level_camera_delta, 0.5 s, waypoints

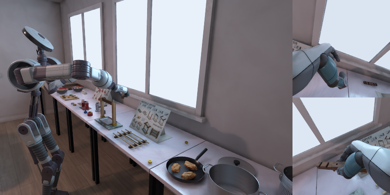R -222 455 1800, -8 69 72, 100 5 6, 22, tips 22 39 152, 29 81 154, 6 81 154. L -535 365 2278, 69 58 -43, -53 0 -85, 28, tips 25 -25 133, 25 -92 135, 9 -55 93. Base. Camera 1577, 1 26 97, 100 -3 0

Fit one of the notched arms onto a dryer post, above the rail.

R465450447499543496485t502526491i500482494m500490497 L500500501500500500501t500499500i500500499m500500500
